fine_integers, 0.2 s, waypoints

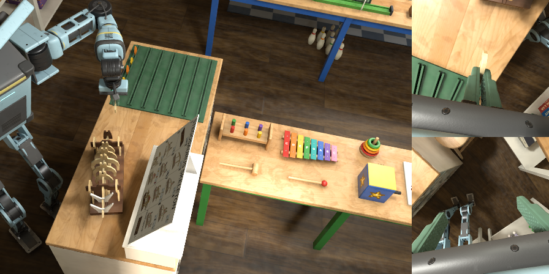R 433 -345 374, 0 0 -100, 0 -100 0, 110. L 281 410 173, -1 1 -100, -75 -67 0, 5. Base. Camera 1212 -321 1567, -31 50 -81, 77 64 9
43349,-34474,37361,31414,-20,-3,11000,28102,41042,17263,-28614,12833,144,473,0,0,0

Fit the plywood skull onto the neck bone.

43346,-34492,37356,31425,-20,-1,11000,30508,36572,18568,-28814,12472,166,22,-7,12,-1
